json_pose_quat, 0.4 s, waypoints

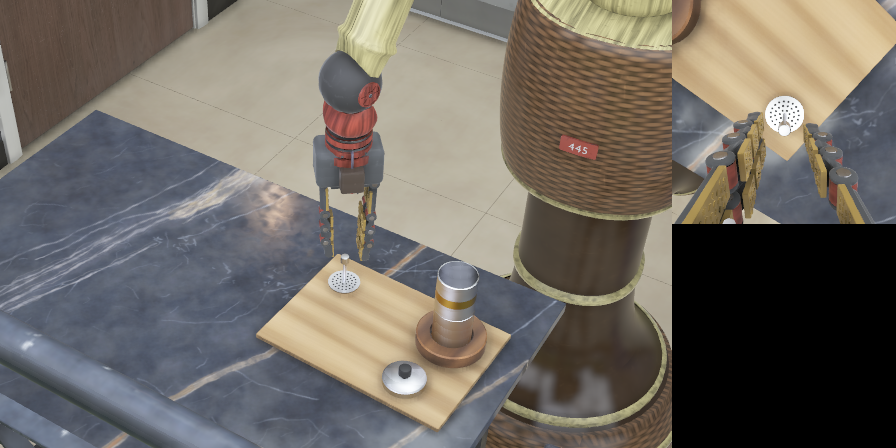R 545 -235 92, -1 0 -100, 57 -82 -1, 36. Camera 1638 291 1167, -68 -34 -65, -46 89 2
{"arm": {"position": [0.545, -0.235, 0.092], "rotation": [0.003, -0.954, -0.300, 0.004], "gripper": 0.036}}

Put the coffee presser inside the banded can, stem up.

{"arm": {"position": [0.545, -0.236, 0.077], "rotation": [0.002, -0.954, -0.300, 0.003], "gripper": 0.022}}
